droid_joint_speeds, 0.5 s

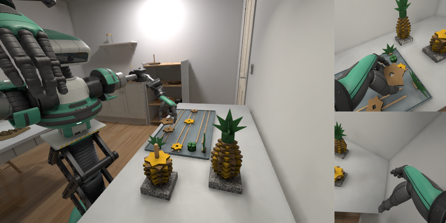R joints 120 47 -69 83 -101 99 -147, 548 -248 429, 0 0 -100, 100 0 0, 96, tips 15 -12 123, 21 106 124, 4 106 125, -13 107 122, -28 104 102. L joints 72 96 -68 133 71 -46 65, 444 267 135, 7 -40 -91, -98 -19 0, 41, tips 15 -10 124, 15 -87 125, 6 -45 63, -10 -42 56, -22 -41 51. Torso joints 251. Base. Camera 887 -351 468, -54 76 -35, 83 56 -7

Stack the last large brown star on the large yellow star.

[-0.01, 0.00, 0.00, 0.01, 0.00, -0.01, 0.00, 0.00, 0.000, 0.000, 0.000, 0.000, 0.000, 0.000, 0.000, 0.000, 0.000, 0.000, 0.000, 0.000, 0.000, 0.000, 0.000, 0.32, -1.05, -0.07, -0.08, -0.63, -1.14, 1.14, 0.73, 0.000, 0.000, 0.000, 0.000, 0.000, 0.000, 0.000, 0.000, 0.000, 0.000, 0.000, 0.000, 0.000, 0.000, 0.000, 0.003, 0.000, 0.000, 0.000]
